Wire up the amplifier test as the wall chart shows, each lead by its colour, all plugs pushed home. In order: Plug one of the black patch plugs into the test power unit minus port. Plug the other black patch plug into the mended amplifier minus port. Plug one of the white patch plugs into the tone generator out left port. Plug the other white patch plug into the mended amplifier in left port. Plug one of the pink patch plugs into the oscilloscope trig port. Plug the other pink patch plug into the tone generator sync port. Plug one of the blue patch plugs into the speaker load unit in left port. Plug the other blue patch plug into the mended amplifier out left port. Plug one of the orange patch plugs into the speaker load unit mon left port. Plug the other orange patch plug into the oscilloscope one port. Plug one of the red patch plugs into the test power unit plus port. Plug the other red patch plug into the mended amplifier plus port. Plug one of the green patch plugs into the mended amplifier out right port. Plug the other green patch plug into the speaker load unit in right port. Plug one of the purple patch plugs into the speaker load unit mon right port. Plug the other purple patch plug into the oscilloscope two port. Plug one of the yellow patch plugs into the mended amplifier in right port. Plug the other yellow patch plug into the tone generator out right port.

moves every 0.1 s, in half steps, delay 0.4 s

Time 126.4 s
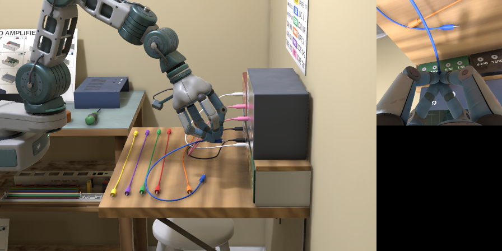C516 R516614624549585484579464550002t500487655i514500655m500509654r492500654e423522657

R536532509500492500500
R536522505500496500500
R523512502t500520487i469500478m500473479r527500479
R510504502t500518489i473500481m500476483r524500482
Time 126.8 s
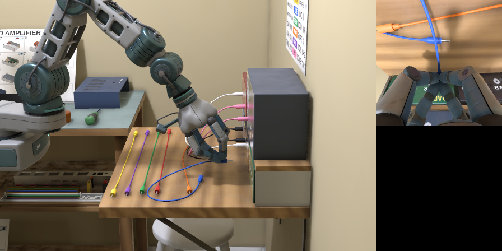C516 R520629632550587496567465566002t500487655i514500655m500509654r492500654e432527652

Rt500512493i480500488m500483489r517500489
R500500500t500509495i486500492m500489493r511500493
hold
hold
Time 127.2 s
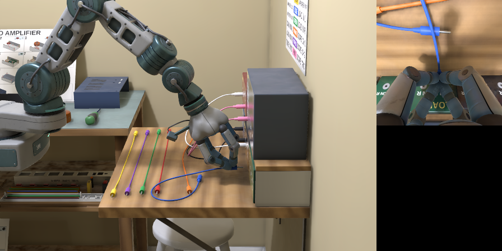C516 R526633633550587498565465568002t500487655i514500655m500509654r492500654e439532651

hold
hold
hold
hold
